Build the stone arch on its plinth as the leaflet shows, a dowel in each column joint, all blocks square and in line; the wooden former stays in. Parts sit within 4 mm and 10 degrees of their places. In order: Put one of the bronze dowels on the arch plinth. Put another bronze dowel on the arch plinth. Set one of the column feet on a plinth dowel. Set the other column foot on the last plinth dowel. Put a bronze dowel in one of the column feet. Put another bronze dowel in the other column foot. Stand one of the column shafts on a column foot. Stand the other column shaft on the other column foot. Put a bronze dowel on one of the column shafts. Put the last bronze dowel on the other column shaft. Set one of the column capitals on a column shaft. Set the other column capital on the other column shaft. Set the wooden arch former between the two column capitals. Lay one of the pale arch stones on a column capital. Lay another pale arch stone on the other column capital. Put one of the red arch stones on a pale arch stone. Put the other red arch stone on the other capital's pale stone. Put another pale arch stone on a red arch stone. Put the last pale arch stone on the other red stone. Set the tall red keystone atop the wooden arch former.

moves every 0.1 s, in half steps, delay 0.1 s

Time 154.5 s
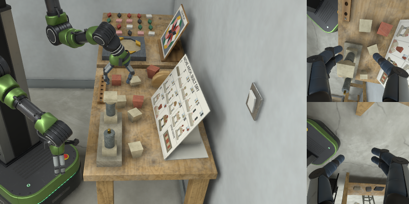C538 R416760468494599491538494408065t500458645i512540646m488540646e359667498 L473706552492600500598508517073t500546645i512456646m488456646e396678602

L542558670506480498500
L541560669506478495500
L540564670505478493500
L538566668504478492500
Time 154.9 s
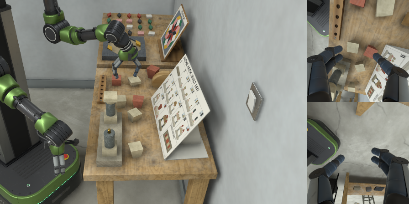C538 R416760468494599491538494408065t500458645i512540646m488540646e359667497 L480715578492600501596507528073t500546645i512456646m488456646e391679609

L537572664501480489500
L533578649500482487500
L525578615499486488500
L514570576498490491500
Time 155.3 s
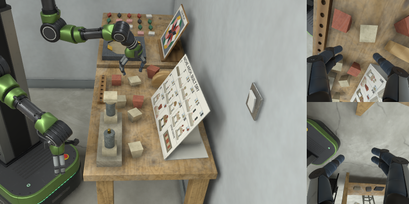C538 R416760468494599491538494408065t500458645i512540646m488540646e359667497 L485724599496600501593503537073t500546645i512456646m488456646e387679611

L508548539
L502526516
hold
hold
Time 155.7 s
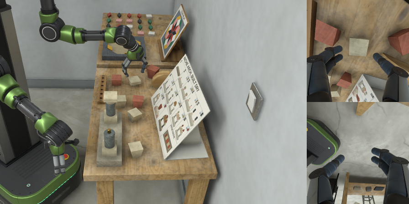C538 R416760468494599491538494408065t500458645i512540646m488540646e359667497 L488734609499600500591501541073t500546645i512456646m488456646e386679611

hold
hold
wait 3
L500518500t500497500i500502500m500502500
L500536500t500492500i500506500m500506500
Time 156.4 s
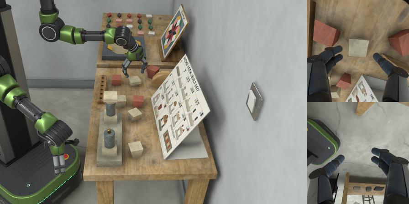C538 R416760468494599491538494408065t500458645i512540646m488540646e359667497 L488734609500600500591500541073t500546645i512456646m488456646e386679611

L500550500t500497500i500502500m500502500
L500552500t500491500i500507500m500507500
L500548500t500501500i500500501m500500501
L500542500m500500501
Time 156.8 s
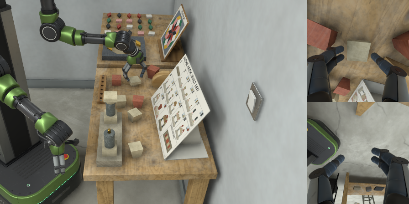C538 R416760468494599491538494408065t500458645i512540646m488540646e359667497 L488741609500600500591500541061t500539645i512461646m488461646e386679611

L498530501i500498500m500498500
hold
hold
Lt500496501i500504500m500504500
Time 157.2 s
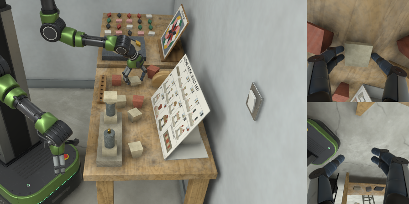C538 R416760468494599491538494408065t500458645i512540646m488540646e359667497 L488746609500600500591500541065t500541645i512459647m488459647e387679611

Lt500495501i500505500m500505500
Lt500495500i500505500
Lt500495500i500505500m500505500
Lt500495500i500505500m500505500
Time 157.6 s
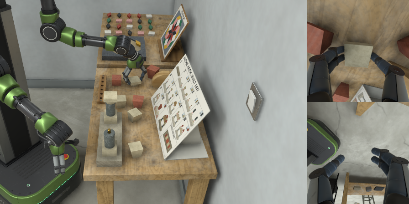C538 R416760468494599491538494408065t500458645i512540646m488540646e359667497 L488746609500600500591500541054t500535645i512464647m488464647e387679611

Lt500497500i500502500m500502500
Lt500492498i500506499m500506499
Lt500486497i500511498m500511498
Lt500484496i500512498m500512498
Lt500484496i500513497m500513497
hold
Li500514498m500514498
Li500513498m500513498
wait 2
L497478500
L498456494500502500500
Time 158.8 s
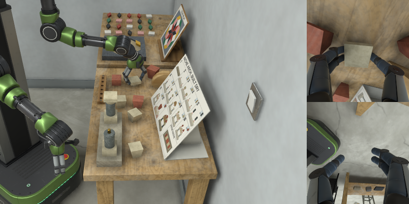C538 R416760468494599491538494408065t500458645i512540646m488540646e359667497 L488746609500600500591500541053t500534645i512465646m488465647e387679611

L499424470502504503500
L503400439505508509500
L505390402507510515500
L504392372506514518500
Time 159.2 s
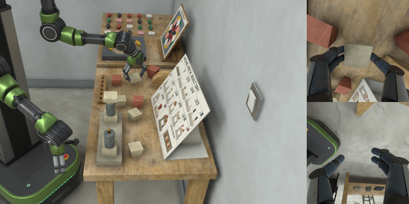C538 R416760468494599491538494408065t500458645i512540646m488540646e359667497 L488735604498600501592502538053t500534645i512465646m488465647e389679611

L501400352504516518500
L499408340501516514500
L497412334500516513500
L496418333499516511500
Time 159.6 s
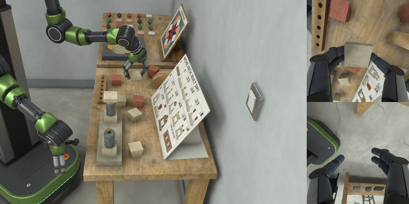C538 R416760468494599491538494408065t500458645i512540646m488540646e359667497 L489722585490599504594508532053t500534645i512465646m488465647e397678607

L493420330499516508500
L492424331498514507500
L489426328497514505500
L485430329497512502500
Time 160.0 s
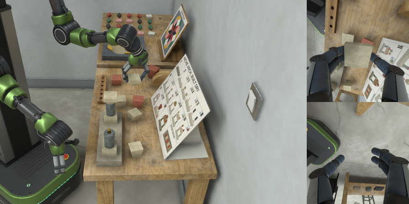C538 R416760468494599491538494408065t500458645i512540646m488540646e359667498 L488709557486599505596513523053t500534645i512465646m488465647e410673594

L481434327496512501500
L475438326496510498500
L468446327495510497500
L458454327496510495500
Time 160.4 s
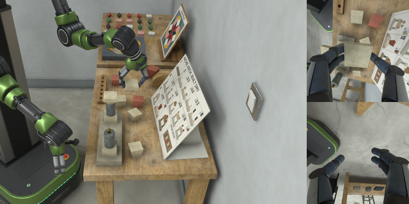C538 R416760468494599491538494408065t500458645i512540646m488540646e359667498 L486700530486599505598513517053t500534645i512465646m488465647e417667579

L451466327495510494500
L444474328495510491500
L439488329494508487500
L435498333493508485500
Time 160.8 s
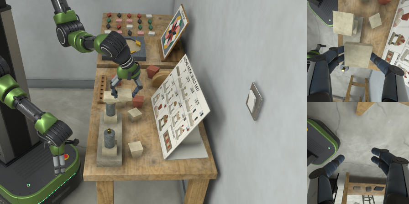C538 R416760468494599491538494408065t500458645i512540646m488540646e359667498 L479695504489599504599510512053t500534645i512465646m488465647e417659565

L438518347493506485500
L443534369493506485500
L461548411
L477550452497502492500
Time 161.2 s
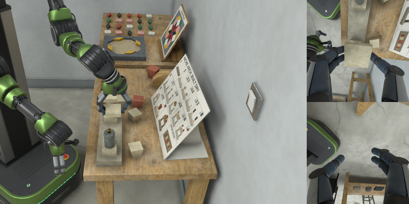C538 R416760468494599491538494408065t500458645i512540646m488540646e359667498 L470698480497600502600503508053t500534645i512465646m488465647e414652553

L490538485
hold
L500508503
hold
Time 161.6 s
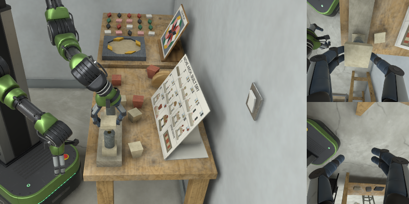C538 R416760468494599491538494408065t500458645i512540646m488540646e359667498 L469704476499600501600501508053t500534645i512465646m488465647e413651552

hold
hold
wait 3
L499496506
hold
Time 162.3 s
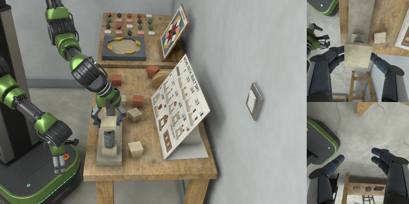C538 R416760468494599491538494408065t500458645i512540646m488540646e359667498 L469704476500600501600500508053t500534645i512465646m488465647e413652552

hold
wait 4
L500498503
L500502503
L501504504498500501500
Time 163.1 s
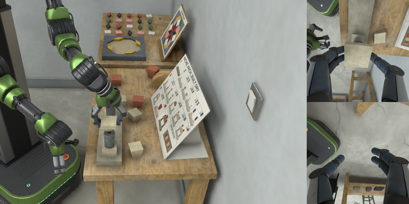C538 R416760468494599491538494408065t500458645i512540646m488540646e359667498 L469704476500600501600500508053t500534645i512465646m488465647e413652552

L502504503
L501506504
L501508504
L500510503
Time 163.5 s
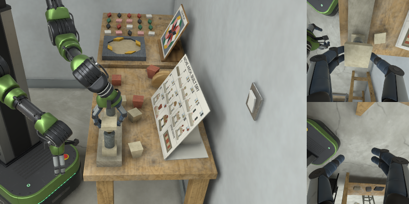C538 R416760468494599491538494408065t500458645i512540646m488540646e359667498 L469706476499600500600501508053t500534645i512465646m488465647e413652553

L500510503
L498510501
L498510501
L497510502
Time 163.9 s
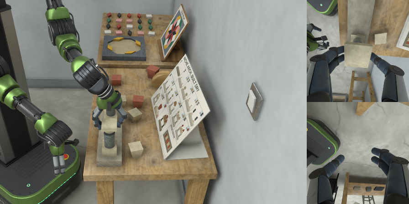C538 R416760468494599491538494408065t500458645i512540646m488540646e359667498 L469708476499600500600501508053t500534645i512465646m488465647e413652553

L498510504
L498512504
L500512503
L500510503
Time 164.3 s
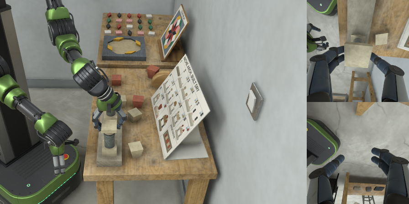C538 R416760468494599491538494408065t500458645i512540646m488540646e359667498 L469710476499600500600501508053t500534645i512465646m488465647e413652553

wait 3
Lt500489498i500510498m500510498
Lt500496500i500504500m500504500
Lt500501500i500499500m500499500
Lt500502500i500498500m500498500
Lt500503500i500497500m500497500
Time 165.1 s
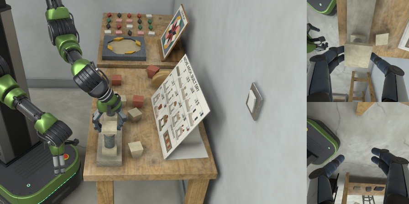C538 R416760468494599491538494408065t500458645i512540646m488540646e359667498 L469711476499600500600501508057t500537645i512463647m488463647e413652553

Lt500504500i500496500m500496500
Lt500507500i500494500m500494500
Li500496500m500496500
Li500497500
hold
